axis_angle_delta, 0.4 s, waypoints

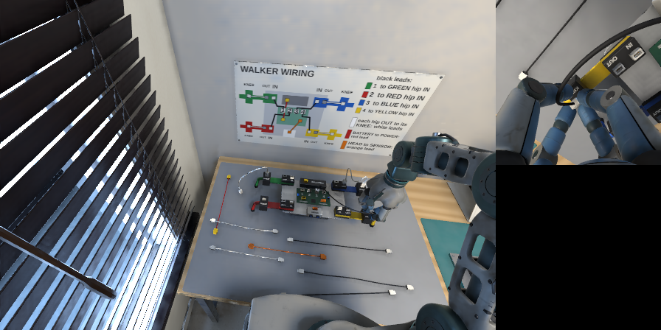R 493 -150 126, 0 0 -100, 100 5 0, 16, tips 0 -22 159, 11 0 159, 0 12 157, -17 0 160. Base. Camera 17 178 805, 65 13 -75, 19 -98 0

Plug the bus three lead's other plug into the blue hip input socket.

position: -0.4 0.0 -0.2; gripper: 1.3; thumb: 0.0 0.4 -0.1; index: -0.3 0.0 -0.2; middle: 0.0 0.1 0.1; ring: 0.5 0.0 -0.2
base: 0.0 0.0 0.0
